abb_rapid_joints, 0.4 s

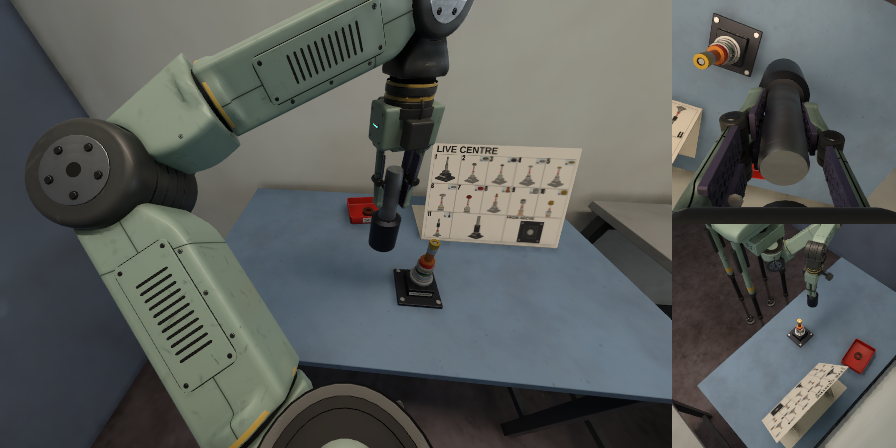R joints -56 121 56 105 49 109 -85, 577 -59 1107, 0 0 -100, -33 94 0, 30. Torso joints 592. Base. Camera 240 7 1329, 75 7 -66, 9 -100 0
MoveAbsJ [-56.4,120.8,55.9,105.0,48.9,109.3,-85.1], vmax, fine, tool0;
g_MoveTo 30.1;
Set_torso [592.0];
Set_base [0.0,0.0,0.0];

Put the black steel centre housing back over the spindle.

MoveAbsJ [-42.8,122.9,60.3,99.4,50.2,109.0,-123.4], vmax, fine, tool0;
g_MoveTo 0.3;
